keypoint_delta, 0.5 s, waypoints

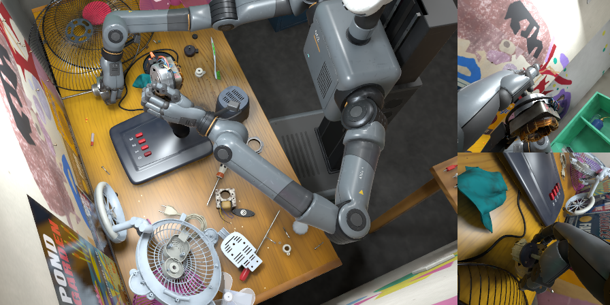R -355 1325 769, -52 85 7, 29 26 -92, 73, tips 16 1 124, 27 89 125, 6 92 124, -13 41 58. L -123 971 586, -43 -2 90, 87 26 42, 0, tips 67 -95 79, 27 -81 105, 6 -84 111, -16 -79 106. Base. Camera 1384, 3 93 38, 100 -4 0

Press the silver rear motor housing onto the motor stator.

R537434513504502486495495513t506552491i498472497m500471494r500501499 L502499500500500500500500500t500500500i500501500m500500500r500501500 B500500500
